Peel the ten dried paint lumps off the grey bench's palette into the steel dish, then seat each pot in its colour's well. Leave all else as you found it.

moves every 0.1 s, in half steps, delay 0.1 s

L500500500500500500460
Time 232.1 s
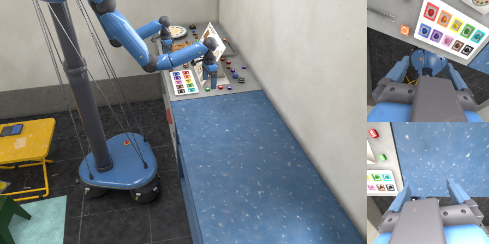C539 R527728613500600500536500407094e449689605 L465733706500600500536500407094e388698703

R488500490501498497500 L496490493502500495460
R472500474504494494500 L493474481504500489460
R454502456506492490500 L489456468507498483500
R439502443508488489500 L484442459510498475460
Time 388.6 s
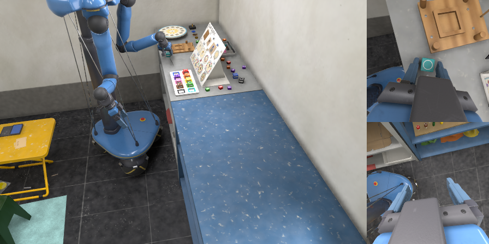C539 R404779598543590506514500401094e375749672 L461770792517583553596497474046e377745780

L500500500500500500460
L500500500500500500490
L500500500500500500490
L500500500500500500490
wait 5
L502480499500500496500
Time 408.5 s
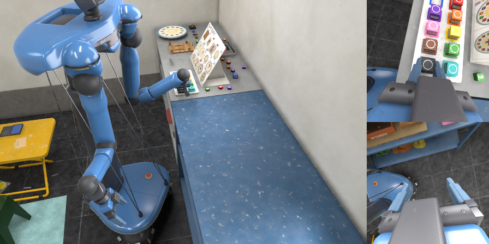C539 R425779442543590504510500401094e398749516 L486767663490578561599500516032e417748616

hold
hold
L500502500500500500510
L500502500500500500509
hold
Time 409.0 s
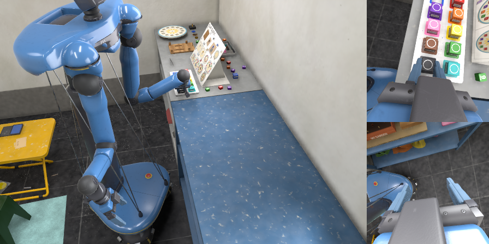C539 R425779442543590504510500401094e398749516 L485769663490578562599500516033e416748616

hold
L501494502
L501474502503500496500
L505450502505500493505
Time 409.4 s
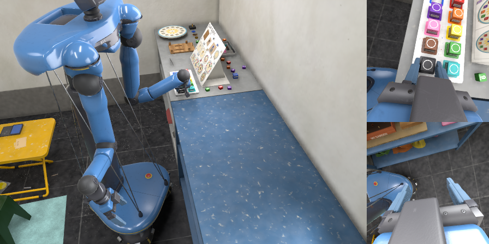C539 R425779442543590504510500401094e398749516 L486768663490578562599500516041e417748616

L523426502509500487500
L544414503511502481500
L572430505509502482500
L594456505506502486500
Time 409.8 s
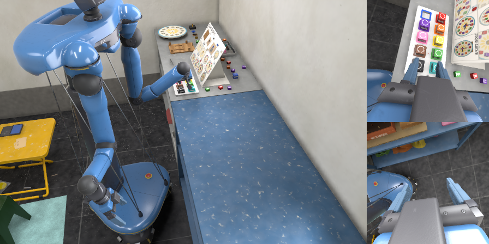C539 R424779442543590504510500401094e398749516 L493751664500574567598487514046e423748617

L605480505503504492500
L607494505499504498500
L606500508496502502500
L605500511495502504500
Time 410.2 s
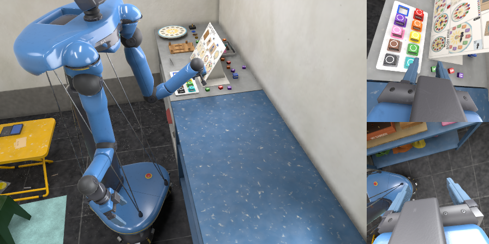C539 R425779442543590504510500401094e398749516 L516747665504574568598483512046e443747619

L606500513494504505500
L605500514494504505500
L605502514495504507500
L604502516495504509500
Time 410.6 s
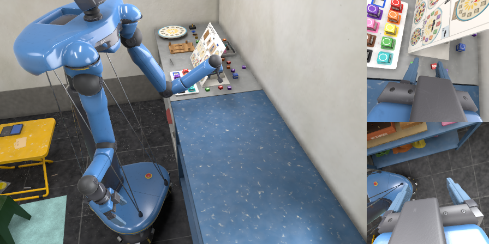C539 R425779442543590504510500401094e398749516 L540748668502576565599488511046e466740622

L603500519495502509500
L602500522494502510500
L599502530494504510500
L594502537495504509500
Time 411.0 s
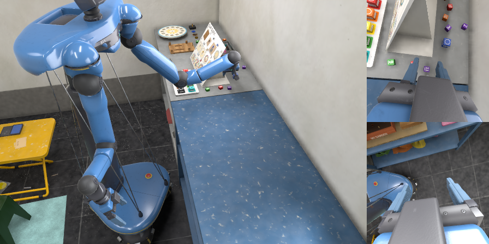C539 R425779442543590504510500401094e398749516 L563748673496579562599497510046e487727625

L580502554
L565500573498504501500
L537500589
L506500599499504498500
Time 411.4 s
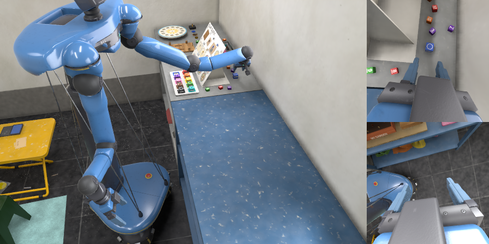C539 R425779442543590504510500401094e398749516 L579747686494579561600501508046e503706632

L489504592
L489502572499502498500
L493500541
L498500514
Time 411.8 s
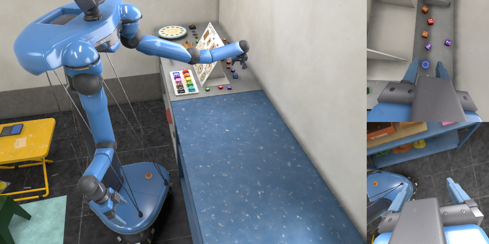C539 R425779442543590504510500401094e398749516 L577748704496580560600500507046e504700642

hold
hold
hold
R500506500e500508500 L498508501e500510500
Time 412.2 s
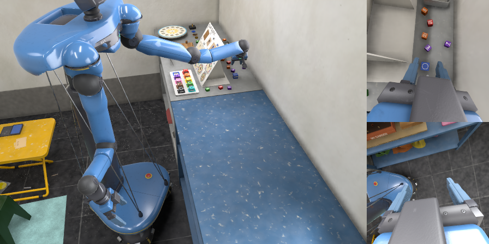C539 R425779442543590504510500401094e398749516 L578748705496580560600500507046e504699643

R500522500e500524500 L500522500e500524500
R500538500e500538500 L500538500e500538500
R500548500e501542502 L500546500e500544500
R500548500e499542503 L500548500e500542500
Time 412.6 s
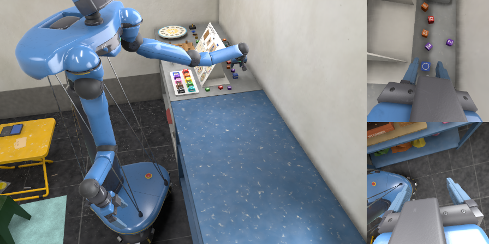C539 R425786442543590504510500401094e398753516 L577754705496580560600500507046e504704644

R500542500e500540500 L500542500e500542500
R500528500e501540497 L500528500e500540500
hold
hold
